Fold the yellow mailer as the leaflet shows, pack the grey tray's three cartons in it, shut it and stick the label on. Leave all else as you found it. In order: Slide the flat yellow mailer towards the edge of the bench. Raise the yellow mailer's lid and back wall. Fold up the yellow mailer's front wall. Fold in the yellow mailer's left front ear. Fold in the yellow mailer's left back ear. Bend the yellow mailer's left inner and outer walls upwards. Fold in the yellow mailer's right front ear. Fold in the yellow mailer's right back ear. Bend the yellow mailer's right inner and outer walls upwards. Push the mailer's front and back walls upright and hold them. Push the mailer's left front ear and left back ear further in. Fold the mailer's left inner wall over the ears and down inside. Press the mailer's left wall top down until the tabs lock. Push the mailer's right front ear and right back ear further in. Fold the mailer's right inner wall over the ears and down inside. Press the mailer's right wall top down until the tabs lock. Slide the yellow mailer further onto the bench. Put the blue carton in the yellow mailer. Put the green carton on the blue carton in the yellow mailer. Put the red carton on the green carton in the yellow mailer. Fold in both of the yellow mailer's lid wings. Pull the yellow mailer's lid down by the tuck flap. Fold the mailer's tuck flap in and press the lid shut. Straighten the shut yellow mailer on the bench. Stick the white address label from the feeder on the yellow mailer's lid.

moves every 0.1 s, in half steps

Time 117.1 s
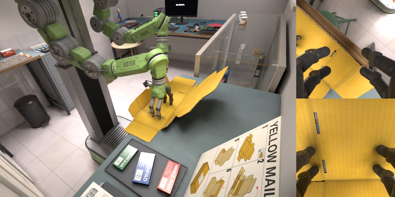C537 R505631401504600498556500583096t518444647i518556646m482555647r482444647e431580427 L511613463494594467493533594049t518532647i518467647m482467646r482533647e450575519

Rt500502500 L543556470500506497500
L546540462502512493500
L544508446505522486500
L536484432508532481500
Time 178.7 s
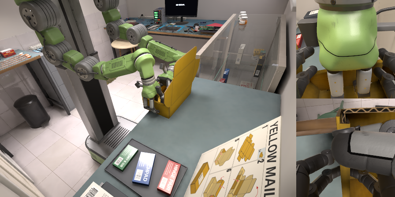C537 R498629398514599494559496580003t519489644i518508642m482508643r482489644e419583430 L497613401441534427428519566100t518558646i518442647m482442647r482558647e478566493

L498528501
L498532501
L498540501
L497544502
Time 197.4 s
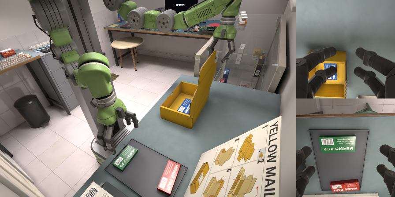C537 R464609342509600496553499585109t519438647i518562647m482562647r482438647e418575404 L578588437490599488584502446030t518523647i518477647m482477647r482523646e519549480

Re498492494
R498498501
hold
hold
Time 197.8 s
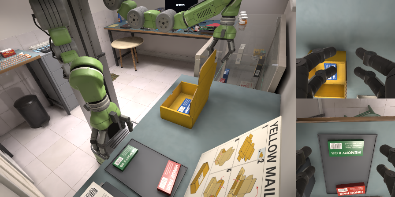C537 R462609340508600496553499585109t519438647i518562647m482562647r482438647e417574404 L578588437490599488584502446030t518523647i518477647m482477647r482523646e519549480

hold
R498498504
hold
hold
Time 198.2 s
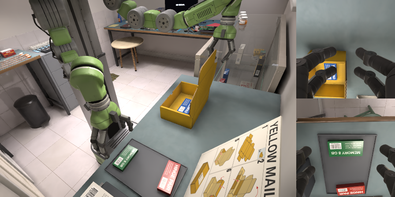C537 R462609340508600496553500585109t519438647i518562647m482562647r482438647e417574404 L578588437490599488584502446030t518523647i518477647m482477647r482523646e519549480

hold
R512532493501500502500
R523566485
R525578483501498504500
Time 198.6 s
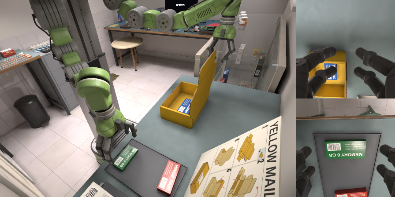C537 R465618338506600497553499585109t519438647i518562647m482562647r482438647e419577402 L578588437490599488584502446030t518523647i518477647m482477647r482523646e519549480

R519570488
R509560496501500504500
R503548500502500503500
R500526503501500502500
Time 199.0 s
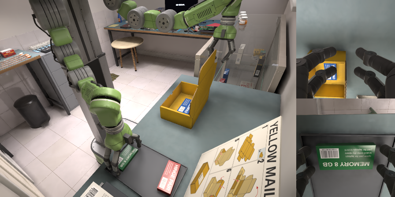C537 R467630337503600499553500585109t519438647i518562647m482562647r482438647e421581401 L578588437490599488584502446030t518523647i518477647m482477647r482523646e519549480

hold
hold
Rt500504500i500497500m500497500r500503500
Rt500509500i500492500m500491500r500508500
R498500501t500512500i500488500m500488500r500512500
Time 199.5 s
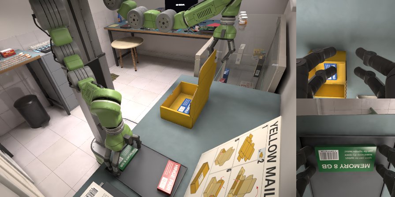C537 R467630337503600498553500585102t519442647i518560647m482559647r482441647e421581401 L578588437490599488584502446030t518523647i518477647m482477647r482523646e519549480

Ri500488500m500489500r500512500
R498498501t500499500i500499500m500500501r500505500
Rt500497501i500496501m500495501r500504501
Rt500501501i500490501m500489501r500510501
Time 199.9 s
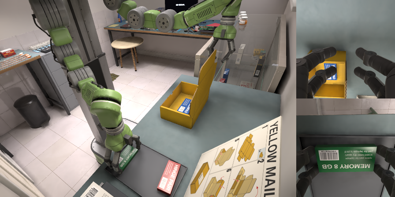C537 R467631337503600498553500585095t519445647i518555647m482555647r482446646e421581401 L578588437490599488584502446030t518523647i518477647m482477647r482523646e519549480

Rt500506501i500484501m500483500r500515501
hold
Rr500517500
Ri500488500m500487500
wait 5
R498490501499500498500
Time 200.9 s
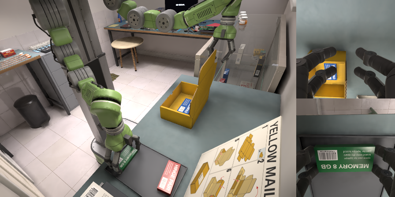C537 R467631337503600498553500585091t519445647i518552647m482552647r482446646e421581401 L578588437490599488584502446030t518523647i518477647m482477647r482523646e519549480

R497454502494500492500
R499416506491500484500
R516406521489500483500
R537416535492500486500
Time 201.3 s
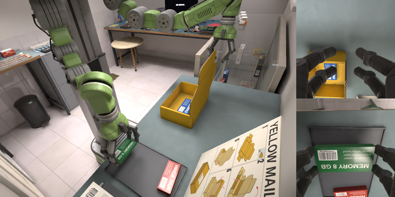C537 R468617338512599492553500585091t519445647i518552647m482552647r482446646e419579404 L578588437490599488584502446030t518523647i518477647m482477647r482523646e519549480

R559442551494500489500
R573466560
R581480564499500496500
R583482565499502496500
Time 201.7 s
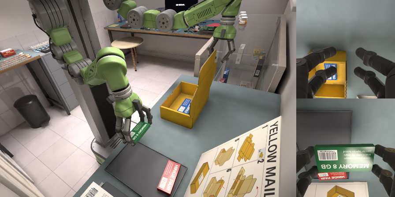C537 R483608350517598489553500585091t519445647i518552647m482552647r482446646e423576408 L578588437490599488584502446030t518523647i518477647m482477647r482523646e519549480

R581482566498502494500
R578482566
R576484570498500497500
R574488574e539496515
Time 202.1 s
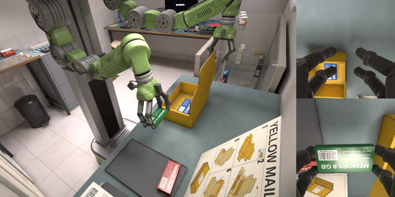C537 R501605364519597487554501584091t519445647i518552647m482552647r482446646e430573412 L578588437490599488584502446030t518523647i518477647m482477647r482523646e519549480

R570494578
R565498581503500500500
R563498583
R562500584503500500500
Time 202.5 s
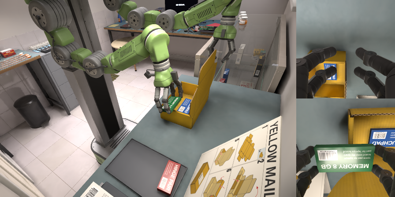C537 R516604381518597487554501584091t519445647i518552647m482552647r482446646e438572417 L578588437490599488584502446030t518523647i518477647m482477647r482523646e519549480

R562500584
R562504584501498502500
R561520577505498506500
R555536566507500510500
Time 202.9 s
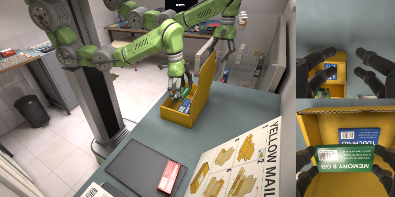C537 R529606398515598489554501584091t519445647i518552647m482552647r482446646e447568422 L578588437490599488584502446030t518523647i518477647m482477647r482523646e519549480

R532528538
R510510513
hold
hold
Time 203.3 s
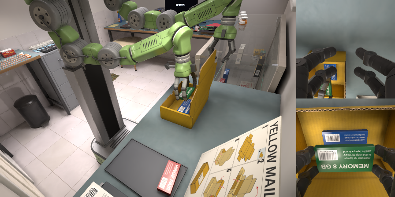C537 R534610404513599491554501584091t519445647i518552647m482552647r482446646e451566423 L579588437490599488584502446030t518523647i518477647m482477647r482523646e519549480

hold
hold
hold
R496500498
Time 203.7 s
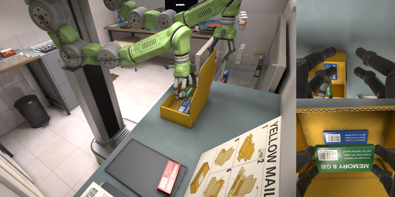C537 R534610403513599491554500584091t519445647i518552647m482552647r482446646e451566423 L578588437490599488584502446030t518523647i518477647m482477647r482523646e519549480

hold
hold
R497498500
hold
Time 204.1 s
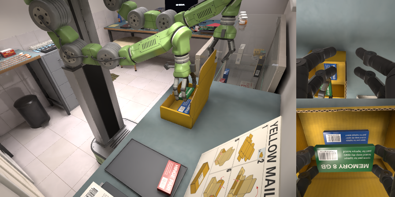C537 R533610403513599491554500584091t519445647i518552647m482552647r482446646e451567423 L578588437490599488584502446030t518523647i518477647m482477647r482523646e519549480

R499516498504500505500
R504546495509500511500
R506562495511500514500
R505558496509500511500
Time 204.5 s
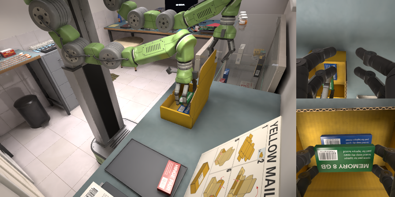C537 R534618403506600496554500584091t519445647i518552647m482552647r482446646e455566421 L578588437490599488584502446030t518523647i518477647m482477647r482523646e519549480

R500546497504500505500
R497538500501500502500
R494528502
R496512501500500500500
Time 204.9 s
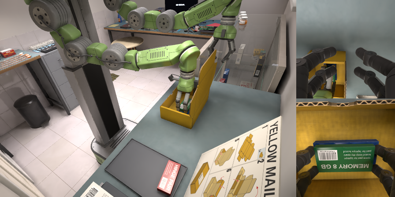C537 R535627402503600498554500584091t519445647i518552647m482552647r482446646e457567420 L578588437490599488584502446030t518523647i518477647m482477647r482523646e519549480

Rt500503500i500494500m500493500r500508500
Rt500499500i500500501m500499500r500500501
Ri500501500m500501500r500499500
Rt500498500i500501500m500502500r500499500
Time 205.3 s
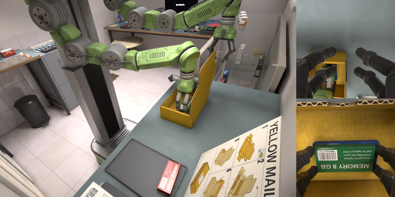C537 R535628402503600498554500584094t519444647i518553647m482553647r482443647e457567420 L578588437490599488584502446030t518523647i518477647m482477647r482523646e519549480

Rt500498500i500502500m500502500r500499500
Rt500497500i500503500m500503500r500498500
Rt500495500i500508500m500508500r500493500
Rm500507500r500495500
Rt500497499r500497500
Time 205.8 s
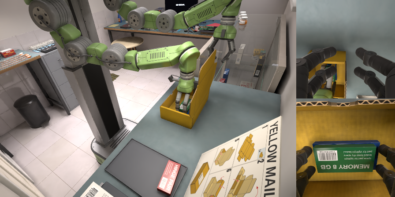C537 R535628402503600498554500584107t519438647i518561647m482561647r482438647e457567420 L578588437490599488584502446030t518523647i518477647m482477647r482523646e519549480

Rt500499499
hold
hold
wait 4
R497482500
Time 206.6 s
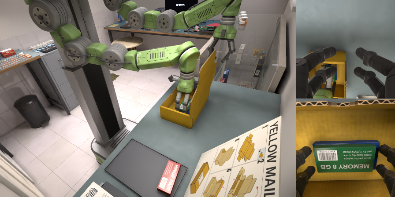C537 R535627402503600498554500584108t519438646i518562647m482561647r482438647e457567420 L578588437490599488584502446030t518523647i518477647m482477647r482523646e519549480

R497454500499500498500
R489424499493500490500t500495500i500505499m500505500r500495500e484496505
R476402495487500480500e460512510
R456408476486500478500
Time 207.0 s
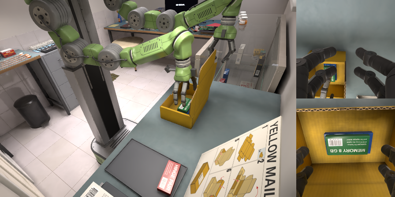C537 R532611401513599492554500584116t519433646i518565646m482566647r482433646e452567422 L579588437490599488584502446030t518523647i518477647m482477647r482523646e519549480

R437434445491500484500i500502500r500499500
R427466418494500492500
R424486404498500497500
R423496400499500498500
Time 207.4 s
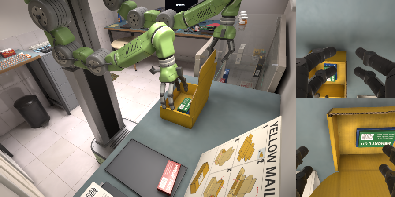C537 R517604384519597488554499584118t519433646i518567646m482566647r482433646e440571418 L578588437490599488584502446030t518523647i518477647m482477647r482523646e519549480

R425498402499500498500
R429498398
R441500394500498503500
R459506388500494507500
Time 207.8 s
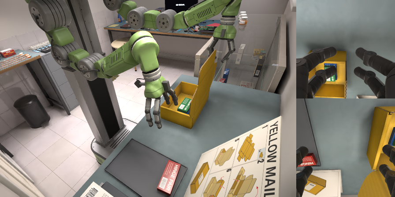C537 R504604361519598489553499585118t519433646i518567646m482566647r482433646e433572411 L578588437490599488584502446030t518523647i518477647m482477647r482523646e519549480

R477510381502492509500
R488512379504492509500
R492512378506492511500
R492512380503492510500
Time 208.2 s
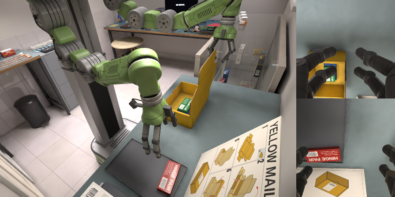C537 R502607335512599495547499588118t519433646i518567647m482566647r482433646e439565394 L578588437490599488584502446030t518523647i518477647m482477647r482523646e519549480

R490512379503492510500
R492508408500494507500
R496500455
R498498494497500500500
